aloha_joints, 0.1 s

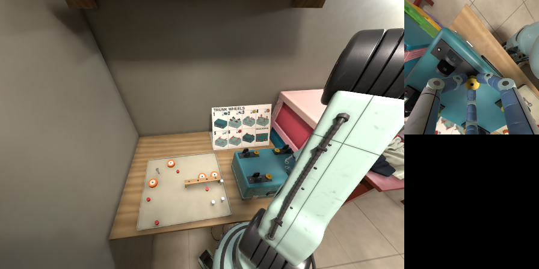R joints 82 17 124 12 39 -165, 44 -388 193, 0 1 -100, 28 96 1, 21, tips 0 -18 146, 16 9 146, -17 10 146. Torso joints 282. Base. Camera 38 160 757, 58 -44 -69, -60 -80 0
[1.432, 0.293, 2.159, 0.208, 0.689, -2.882, 0.15, 0.000, -0.018, 0.146, 0.016, 0.009, 0.146, -0.017, 0.010, 0.146, 0.282, 0.000, 0.000, 0.000]

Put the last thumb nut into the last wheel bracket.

[1.430, 0.304, 2.164, 0.213, 0.673, -2.885, 0.04, 0.000, -0.005, 0.141, 0.001, 0.002, 0.138, -0.001, 0.000, 0.138, 0.282, 0.000, 0.000, 0.000]
